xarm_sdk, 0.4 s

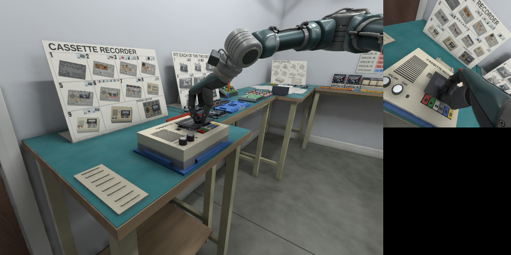R 520 -144 90, -1 1 -100, 100 9 -1, 5, tips 15 37 125, 24 57 126, 7 58 125, -10 42 56, -22 42 51. Base. Camera 180 279 253, 62 -70 -34, -74 -67 3
arm.set_servo_cartesian([520.4, -143.6, 89.7, -179.7, -0.6, 95.0])
arm.set_gripper_position(46)
arm.move_thumb(14.6, 37.0, 124.6)
arm.move_index(23.8, 56.9, 125.5)
arm.move_middle(6.6, 57.6, 124.9)
arm.move_ring(-10.4, 42.0, 56.2)
arm.move_little(-22.0, 42.0, 51.3)
base.move(0.0, 0.0, 0.0)

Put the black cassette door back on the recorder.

arm.set_servo_cartesian([525.4, -148.8, 88.2, -174.3, 0.8, 93.5])
arm.set_gripper_position(0)
arm.move_thumb(16.7, 51.6, 119.8)
arm.move_index(22.1, 48.6, 122.6)
arm.move_middle(6.1, 51.1, 122.0)
arm.move_ring(-10.6, 42.2, 56.1)
arm.move_little(-21.6, 42.0, 51.2)
base.move(0.0, -0.2, 0.0)
